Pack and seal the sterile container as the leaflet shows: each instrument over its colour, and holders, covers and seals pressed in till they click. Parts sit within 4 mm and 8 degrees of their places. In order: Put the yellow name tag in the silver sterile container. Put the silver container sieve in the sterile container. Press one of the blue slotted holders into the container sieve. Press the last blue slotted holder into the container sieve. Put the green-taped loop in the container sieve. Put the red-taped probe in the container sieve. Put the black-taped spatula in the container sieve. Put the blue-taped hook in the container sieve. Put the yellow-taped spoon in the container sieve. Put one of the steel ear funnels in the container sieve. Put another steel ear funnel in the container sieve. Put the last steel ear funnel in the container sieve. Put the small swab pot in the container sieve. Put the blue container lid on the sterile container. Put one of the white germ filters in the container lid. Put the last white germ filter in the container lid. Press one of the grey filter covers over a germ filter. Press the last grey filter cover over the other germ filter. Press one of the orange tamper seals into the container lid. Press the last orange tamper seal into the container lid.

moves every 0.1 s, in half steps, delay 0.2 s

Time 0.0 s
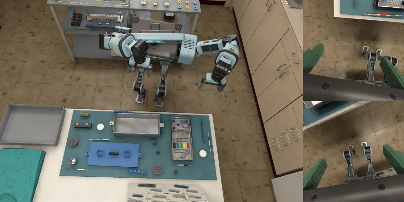C562 R498764429501600500401501517110e447746474 L609780416501600500401501516110e642748482

hold
R500496500 L500496500
R499486502e501488502 L499486502e499486504
R501474502e503474505 L499474502e498472506
R501462502e504462507 L499464502e497460505
R499456502e508456508 L502456501e495454505
R500448500e511454511 L502446501498500499500e492450506
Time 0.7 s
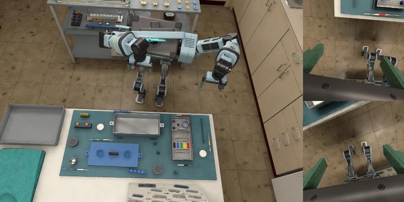C562 R498759429501600500401501517110e448743474 L609776416501600500401501516110e641745483

R500448500e512454509 L500448500e492452506
R500452500498500499500e510456509 L500452500e493454502
R500460500e506460508 L500460500e495458503
R500462500e508460508 L500460500e495460503
R500462500e509462506 L500462500e496462501
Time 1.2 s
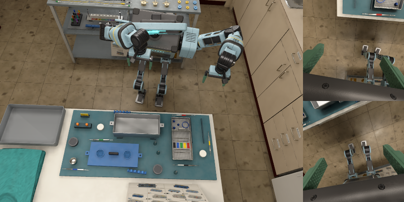C562 R498747430501600499401501517110e450731477 L609763416501600499401501516110e640732484

R500462500e507464506 L500464500e498462501
R500464500e507462504 L500464500e498462501
R500462500e509460506 L500462500e498460501
R500460500e509460506 L500460500e497460503
R500460500e509460506 L500460500e497460503
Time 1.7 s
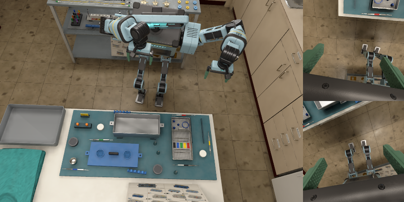C562 R498736430501600499401501517110e452720479 L609753416501600499401501516110e638722485

R500462500e507462506 L500462500e498460501
R500462500e507460506 L500460500e497458503
R500460500e509460506 L501460498e497458503
R500462500e509460504 L501462498e498458501
R501468498e505464503 L501468498e498460501
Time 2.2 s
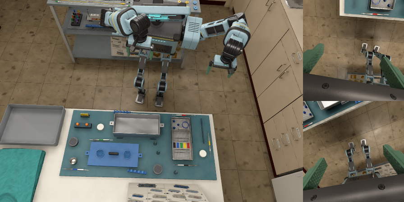C562 R498724430501600499401501517110e454710481 L609741417501600499401501516110e637711485

R501478496e499468502 L499476498e502462501
R499490496502500501500e498478499 L499490498502500501500e502476499
Re499494498
R499504498
hold
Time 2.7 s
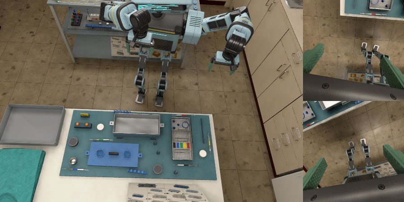C562 R498718429501600500401501517110e455700482 L609735416501600499401501516110e637701485

L500496500
hold
B502500501
B509500502
B519499505
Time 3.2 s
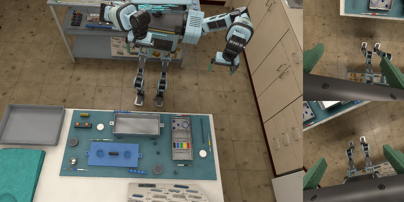C562 R498719429501600500401501517110e455701481 L609735416501600500401501516110e637701485

B530498508
R498502491 B541498510
B549498512
B556498514
B561497515
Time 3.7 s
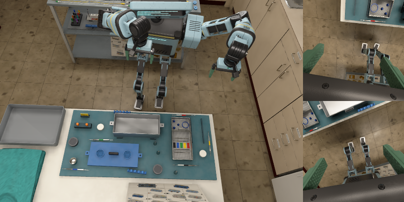C562 R498718414501600500401501514110e454701468 L609735404501600499401501514110e636701476

B565497516
B566498517
B566498517
B564497516
B560497515
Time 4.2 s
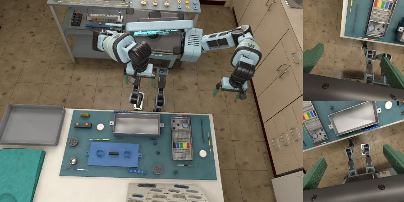C562 R500719378501600500400501508110e452701431 L611735375501600500400501508110e633701449

L499498504 B556498514
B549498512
B540498510
B531499508
B520499506
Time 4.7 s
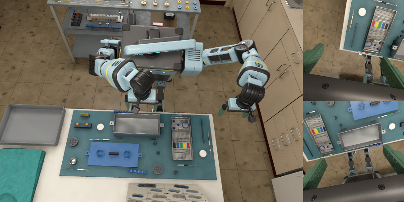C562 R503719346501600500400501503110e453701395 L614736349501600500400501503110e633701424

B510500503
hold
hold
hold
hold
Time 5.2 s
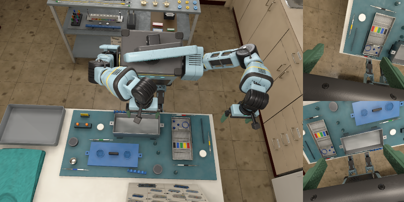C562 R504719339501600500400501501110e454701384 L616735343501600500400501501110e633701416

hold
hold
hold
hold
L502500501
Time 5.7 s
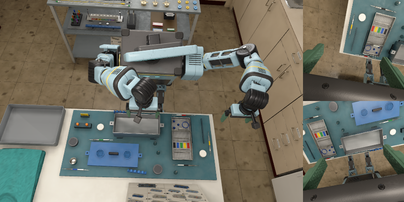C562 R504719339501600500400501501110e454701384 L616735343501600500400501501110e633701416

L506502502500498500500
L515502506498496499500
L524504511498496499500
L531504514498494499500
L539508517496492499500e518506527
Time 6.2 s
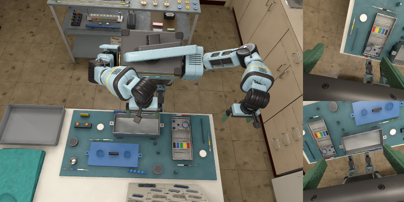C562 R504719339501600500400501501110e454701384 L618736344501600499400501499110e634702417

L546512520496490499500e520508534
L552516524496488499500e525514538
L556522529496488501500e531520541
L558528532496488501500e534526544
L556536531496488501500e534534542
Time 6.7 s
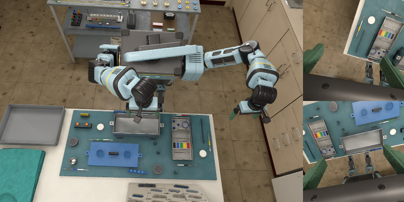C562 R504719340501600500400501501110e454701384 L630739350502600496401501490110e639704425

L554544531495488503500e534540542
L550552532497490505500e534546542
L542558530497492505500e535552540
L531566525497494505500e534558534
L520574520496496507500e532564529
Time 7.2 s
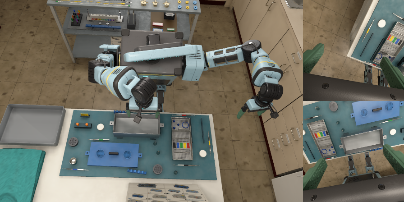C562 R504719340501600500400501501110e454701384 L645750359499600492402497480110e649714437

L507578512496500507500
L493580504496504507500
L476580496496508509500e522576502
L459580489496510509500e519578492
L444576483496514509500e514576485
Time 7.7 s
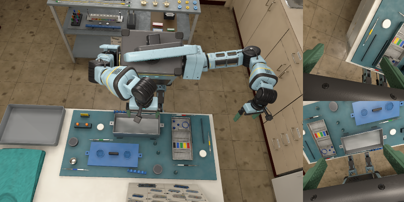C562 R504719340501600500400501501110e454701384 L648771362492599487403490479110e658733444

L428570481496518509500e510574472
L416562480498522508500e503572466
L405556483498526508500e500566454
L400550488500530506500e496556451
L394540493501532504500e490544444
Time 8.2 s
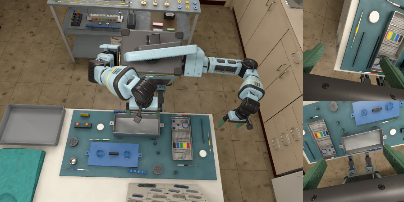C562 R504719340501600500400501501110e454701384 L632789358483598486402482493110e661753438

L391534498502534501500e486536436
L395530507502534499500e483528438
L401524513503534497500e481520439
L411518516502534494500e480512441
L421512518500534492500e477506440
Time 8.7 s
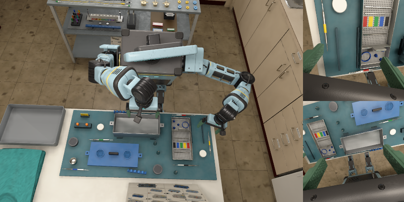C562 R504719339501600500400501501110e454701384 L602801357478597494405480525110e658765422

L430510521501532490500e477500444
L438508523501530490500e476494448
L446506523501528490500e477490453
L455506521499526489500e476486457
L466504520497522489500e479486463
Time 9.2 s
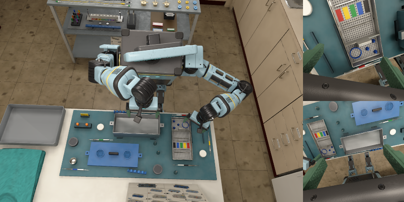C562 R504718340501600500400501501110e454701384 L582804362486599501416488552110e651766407

L473504518499520489500e481486468
L477502515499518489500e483486471
L482502512498514491500e482486475
L489502511500510494500e486488482
L492500508499508496500e494490490
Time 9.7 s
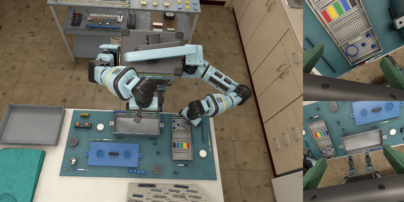C562 R504719340501600500400501501110e454701384 L573805367497600500427497568110e645762396

L495500505499506496500e492494490
L498500501
hold
hold
hold
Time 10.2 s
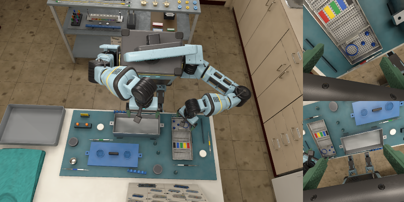C562 R504719339501600500400501501110e454701384 L571806368500600500430500572110e643760393

hold
R502502501501500498500
R504502499502502494500
R508504500503502490500
R513506499504504486500
R518508501505504483500e485504496
R520506503508506479500e480504497
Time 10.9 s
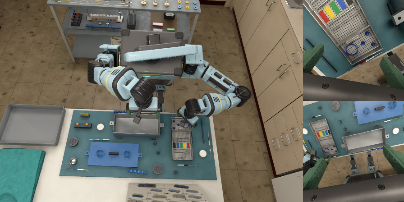C562 R505719340505600501400505502110e453702384 L571806368500600500430500572110e643760393

R524504504509508475500e477506494
R528502505512510470500e471510492
R531500508515512467500e469512492
R532496511518514463500e465516491
R534488513520516462500e461518492
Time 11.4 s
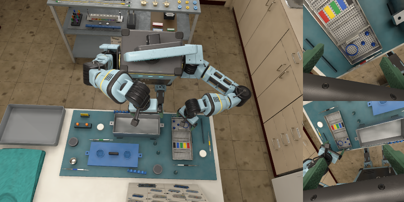C562 R511720340526596507404525510110e447703382 L571806368500600500430500572110e643760393

R534478513525518459500e460518494
R531472514530522456500e456520493
R528466512537524454500e450526493
R522454512542526451500e446528494
R514444508548526453500e447532496
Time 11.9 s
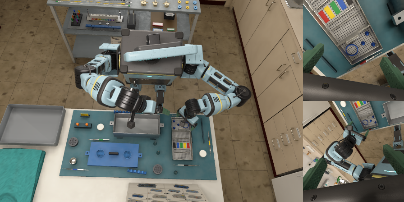C562 R520716343561577518422553533110e437708380 L571806368500600500430500572110e643760393

R508438502556528453500e446532500
R497430495562528452500e446532502
R485426486569530452500e441536505
R471426476573528451500e440538507
R457430466577526452500e442538509
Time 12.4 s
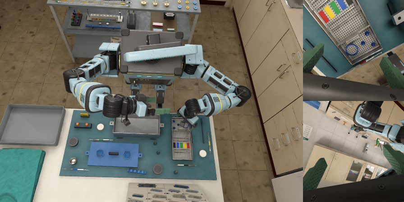C562 R524701345592532524462553576110e423715380 L571806368500600500430500572110e643760393

R444438452585526454500
R434448443588524455500
R424464434592522456500
R414484426597520455500e443538526
R408506424599516456500
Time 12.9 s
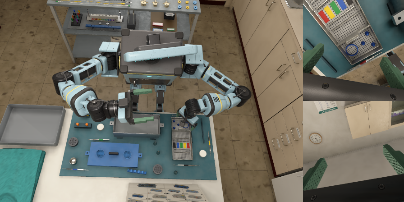C562 R511683334597477501496491600110e407726383 L571806368500600500430500572110e643760393

R406530424600516458500
R409552430599514460500
R409574437602514459500
R412598448601516461500
R417618462598516466500
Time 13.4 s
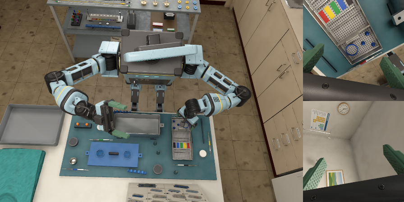C562 R486687314580460454489416553110e392737391 L571806368500600500430500572110e643760393

R419630477595518469500e459530545
R420640491590524474500e463534546
R422646504584526481500
R419644516579530484500
R416644529573534488500
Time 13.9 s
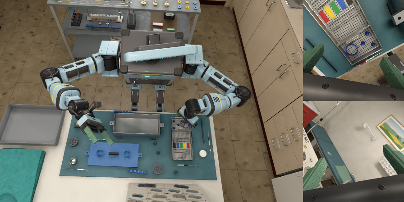C562 R463720306560497420459413473110e381746403 L571806368500600500430500572110e643760393

R413640541569536491500
R413634554564538492500
R419622565562538494500
R422614575559538495500
R427604582557540494500
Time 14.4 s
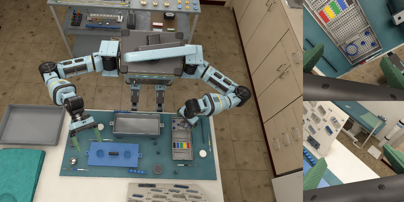C562 R440759315536547419435450442110e373751418 L571806368500600500430500572110e643760393

R433596588555540496500
R440586594553540495500
R445576597549540494500
R451566599547538496500
R458554596542534499500
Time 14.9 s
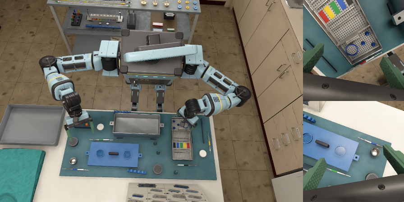C562 R423784336516579441415481451110e370755431 L571806368500600500430500572110e643760393

R463546592539532500500
R472538584535530499500
R476530576533526500500
R480522567527522501500
R485516558522520502500
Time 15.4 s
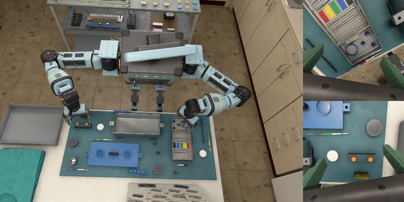C562 R411801365504597477402499482110e368756442 L571806368500600500430500572110e643760393

R489512549520516501500
R492510539516512502500
R493506527512508501500
R495504517
R498502508502502501500
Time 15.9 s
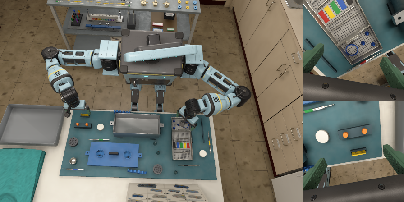C562 R407805380500600497400500499110e368756448 L571806368500600500430500572110e643760393

hold
hold
R501522513502500501460
R499548527502500501460
R500568537500500500463
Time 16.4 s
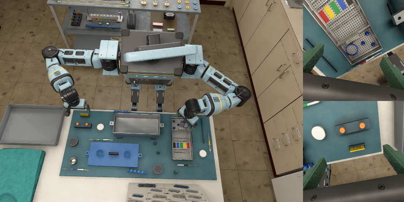C562 R407806383500600500400500501110e368756449 L571806368500600500430500572110e643760393

R501576542
R502568538
R501550527
R500528515
hold
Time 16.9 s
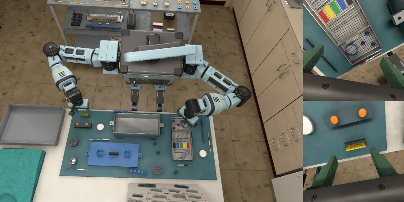C562 R407823392500600500400500501064e369755457 L571806368500600500430500572110e643760393

R499500502
hold
R500502500
R496518499
R494534500
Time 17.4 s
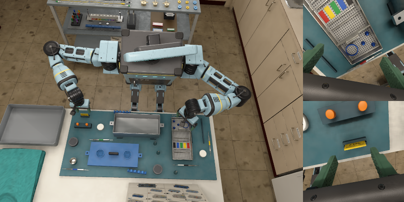C562 R407826394500600500400500502064e369755459 L571806368500600500430500572110e643760393

R494538500
R496538501
R498530499
R500522500
R500512500
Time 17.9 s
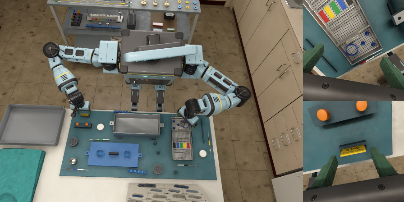C562 R406834394500600500400500502064e369755457 L571806368500600500430500572110e643760393

hold
hold
R500500500500500500480
hold
hold
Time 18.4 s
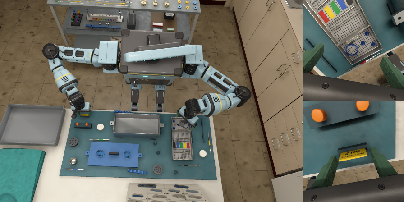C562 R406837394499600500400499502064e369755455 L571806368500600500430500572110e643760393

hold
R500496500
R500478500500500500493e502506509
R505460497500500500504
R523458490
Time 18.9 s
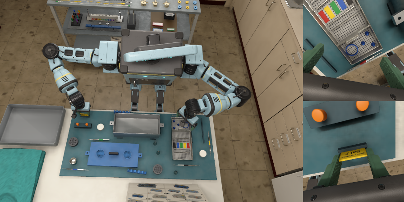C562 R406837394499600500400499502049e369755456 L571806368500600500430500572110e643760393

R545464479
R567468466
R585468458
R594468459
R595466461
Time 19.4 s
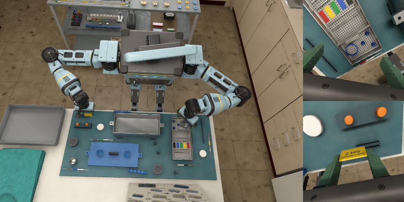C562 R417826388499600500400499502049e368757449 L571806368500600500430500572110e643760393

R597466468
R598466474e532500386
R597468484e542492389
R595472492501500498500
R597484503
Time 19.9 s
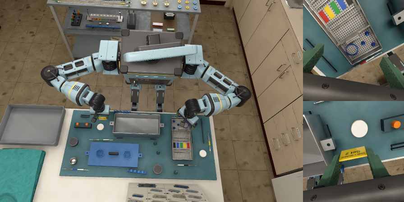C562 R443817379499600500400499502049e374760417 L571806368500600500430500572110e643760393

R601494510
R604500521
R604500530e592502409
R601500539e594500417
R596500544e602502428
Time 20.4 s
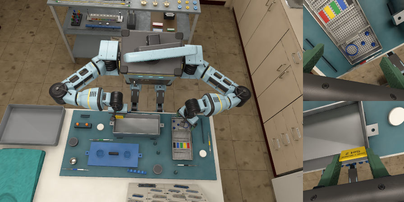C562 R470814382499600500400499502049e391761389 L571806368500600500430500572110e643760393

R587502548501500498500e605506439
R575504545e595506453
R553518535
R532528521
R514522510
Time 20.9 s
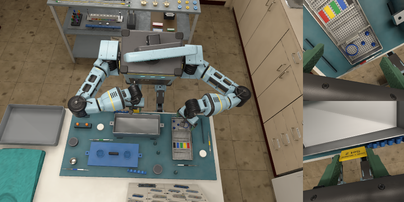C562 R494814393499600500400499501049e419761370 L572806368500600500430500572110e643760393

R503508503
hold
hold
R498514499501500513500
R498528499502500525500
R500532500503500530500
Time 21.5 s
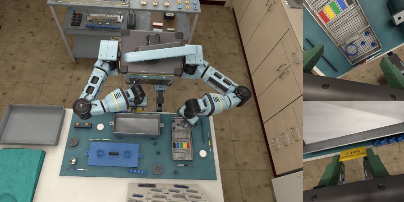C562 R497818395500600500400500502049e425764368 L571806368500600500430500572110e643760393

R499528502503498528500
R499522502502498517500
R500516500500500506500
R500508494
R501504490
